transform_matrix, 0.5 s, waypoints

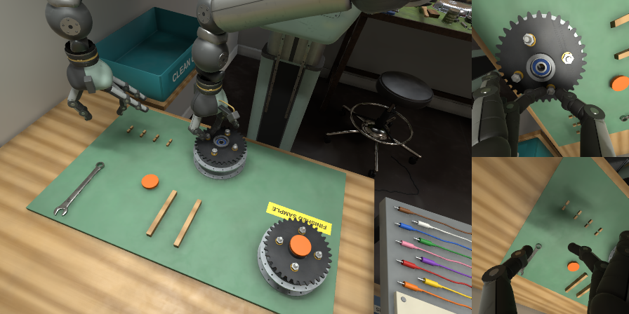R 466 -390 145, -1 0 -100, -64 77 0, 58, tips 0 -39 145, 23 103 129, 0 37 146, -23 101 131. L 382 -135 105, 0 0 -100, 88 -48 0, 12, tips 0 16 144, 23 -86 142, 0 -14 145, -23 -82 143. Base. Camera 869 65 626, -64 -15 -76, -34 94 10
right matrix: -0.767 -0.642 -0.006 0.466 -0.642 0.767 0.001 -0.390 0.004 0.005 -1.000 0.145; gripper: 0.058; thumb: 0.000 -0.039 0.145; index: 0.023 0.103 0.129; middle: 0.000 0.037 0.146; ring: -0.023 0.101 0.131
left matrix: 0.479 0.878 -0.003 0.382 0.878 -0.479 -0.001 -0.135 -0.003 -0.002 -1.000 0.105; gripper: 0.012; thumb: 0.000 0.016 0.144; index: 0.023 -0.086 0.142; middle: 0.000 -0.014 0.145; ring: -0.023 -0.082 0.143
base: 0.000 0.000 0.000

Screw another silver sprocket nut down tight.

right matrix: -0.767 -0.642 -0.006 0.466 -0.642 0.767 0.001 -0.391 0.004 0.004 -1.000 0.145; thumb: 0.000 -0.038 0.145; ring: -0.023 0.103 0.129
left matrix: -0.618 0.787 0.000 0.381 0.787 0.618 0.002 -0.137 0.002 0.001 -1.000 0.102; gripper: 0.016; thumb: 0.000 0.018 0.145; index: 0.023 -0.101 0.131; middle: 0.000 -0.016 0.146; ring: -0.023 -0.100 0.132
